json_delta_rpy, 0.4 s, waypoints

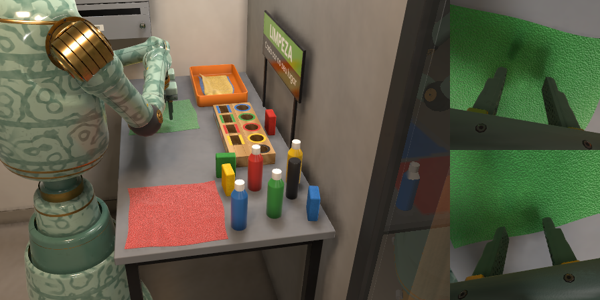R 399 94 52, 5 7 -100, 91 -42 2, 43. L 469 241 38, 3 7 -100, 91 -42 0, 45. Base. Camera -217 -1167 763, 49 70 -52, 82 -57 0

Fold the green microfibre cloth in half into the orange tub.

{"right": {"position": {"x": 3.9, "y": 10.6, "z": -2.1}, "rotation": {"roll": 0.2, "pitch": -0.1, "yaw": 0.0}}, "left": {"position": {"x": 6.5, "y": 13.0, "z": -0.2}, "rotation": {"roll": -0.2, "pitch": 0.1, "yaw": 0.0}, "grip": 0.38}, "base": {"forward": 0.0, "left": 0.1, "turn_left": 0.0}}
